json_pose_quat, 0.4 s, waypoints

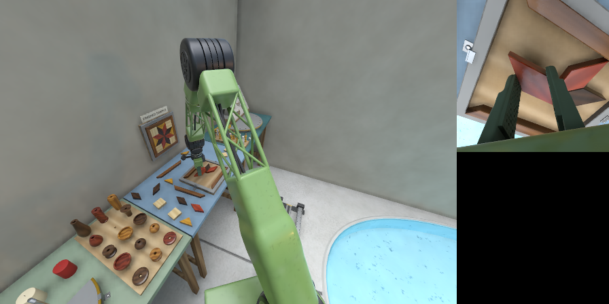R 762 207 46, 0 0 -100, 99 10 0, 34. Base. Head -12 36. Camera 26 177 721, 79 -17 -58, -21 -98 0
{"arm": {"position": [0.762, 0.207, 0.046], "rotation": [0.001, 0.670, 0.742, 0.001], "gripper": 0.034}, "base": [0.000, 0.000, 0.000], "head": [-0.212, 0.621]}

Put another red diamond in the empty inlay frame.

{"arm": {"position": [0.759, 0.208, 0.045], "rotation": [0.000, 0.667, 0.745, 0.002], "gripper": 0.026}, "head": [-0.210, 0.622]}
